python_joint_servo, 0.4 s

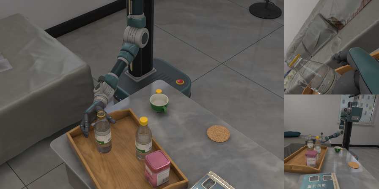R joints 6 4 72 66 122 -25 -43, 369 -638 124, 97 -24 -5, -24 -97 1, 96, tips 15 -12 123, 21 106 124, 4 106 125, -13 107 122, -28 104 102. Torso joints 523. Camera 1287 -1238 1249, -56 50 -66, 67 74 0
arm.servo_j([0.113, 0.070, 1.265, 1.152, 2.131, -0.445, -0.750])
arm.gripper.move(0.096)
arm.move_thumb(0.015, -0.012, 0.123)
arm.move_index(0.021, 0.106, 0.124)
arm.move_middle(0.004, 0.106, 0.125)
arm.move_ring(-0.013, 0.107, 0.122)
arm.move_little(-0.028, 0.104, 0.102)
torso.move(0.523)

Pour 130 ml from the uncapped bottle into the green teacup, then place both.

arm.servo_j([0.217, 0.118, 1.280, 1.032, 2.138, -0.452, -0.856])
